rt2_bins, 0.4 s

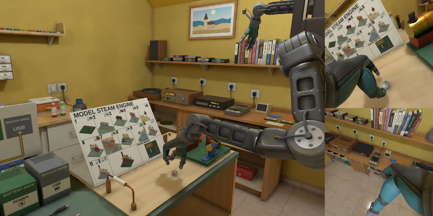R 492 -417 559, 36 33 -87, 4 -94 -34, 96, tips 15 -12 123, 21 106 124, 4 106 125, -13 107 122. L 398 428 60, 0 0 -100, -99 -16 -1, 28, tips 15 -17 124, 15 -76 125, 6 -44 74, -10 -40 66. Base. Camera -122 1103 503, 64 -73 -24, -75 -66 1

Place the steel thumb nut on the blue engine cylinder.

0 128 128 128 128 128 128 0 128 128 128 128 128 128 128 128 128 128 128 128 128 127 106 129 129 127 181 128 128 128 128 128 128 128 128 128 128 128 128 128 128 128
